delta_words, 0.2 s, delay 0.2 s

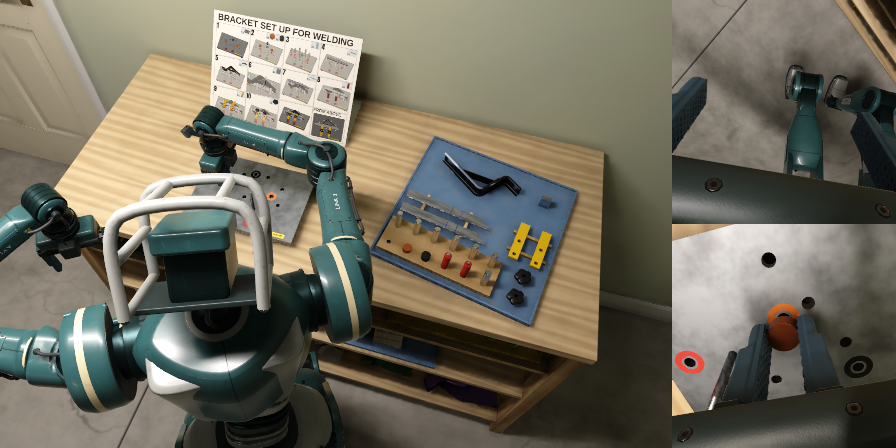R -282 1140 879, 0 100 0, 28 0 96, 22. L -532 1044 581, 0 100 0, 96 0 29, 110. Base. Camera 1200, 1 84 54, 100 -1 0

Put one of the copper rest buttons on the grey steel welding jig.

R right 1 down 11 tipaway 0 close 22
